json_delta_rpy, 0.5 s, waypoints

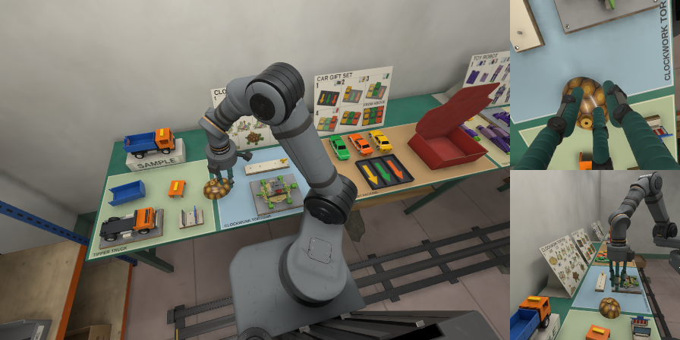R 451 160 95, -1 0 -100, -89 -45 1, 34. Base. Head -13 54. Camera 11 152 767, 57 -14 -81, -23 -97 0

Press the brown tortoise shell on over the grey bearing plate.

{"arm": {"position": {"x": 32.6, "y": 64.1, "z": 0.1}, "rotation": {"roll": 0.0, "pitch": -0.6, "yaw": -2.7}}}
